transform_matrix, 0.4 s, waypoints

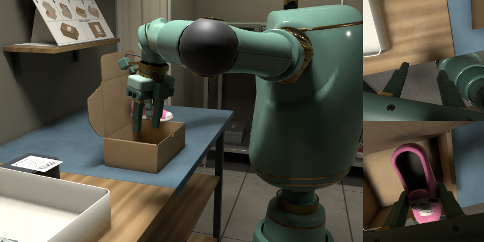R 499 -69 145, 0 -2 -100, -5 -100 2, 48. L 370 302 213, 15 0 -99, -45 -89 -6, 50. Base. Camera 26 1142 487, 28 -92 -28, -96 -29 1
right matrix: 0.999 -0.053 -0.003 0.499 -0.053 -0.998 -0.016 -0.069 -0.002 0.016 -1.000 0.145; gripper: 0.048
left matrix: 0.884 -0.445 0.146 0.370 -0.450 -0.893 -0.001 0.302 0.130 -0.065 -0.989 0.213; gripper: 0.050
base: 0.000 0.000 0.000

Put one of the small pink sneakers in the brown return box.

right matrix: 0.999 -0.055 -0.003 0.499 -0.055 -0.998 -0.015 -0.069 -0.003 0.015 -1.000 0.050; gripper: 0.039
left matrix: 0.889 -0.438 0.136 0.370 -0.442 -0.897 -0.001 0.302 0.123 -0.060 -0.991 0.213; gripper: 0.049
